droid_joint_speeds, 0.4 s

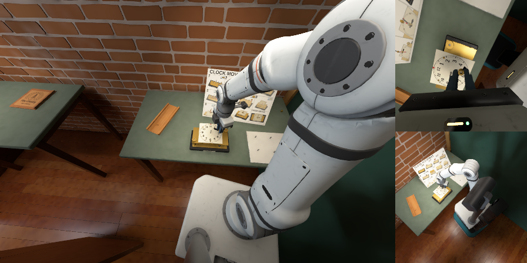R joints -27 9 131 -1 40 -97, 385 162 164, 0 -1 -100, -82 -57 1, 14. Torso joints 469. Base. Camera -8 169 708, 53 15 -83, 27 -96 0

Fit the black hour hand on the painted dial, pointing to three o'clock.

[-0.20, 0.18, -0.10, 0.01, -0.06, -0.56, 1.00, 0.000, 0.000, 0.000, 0.000]
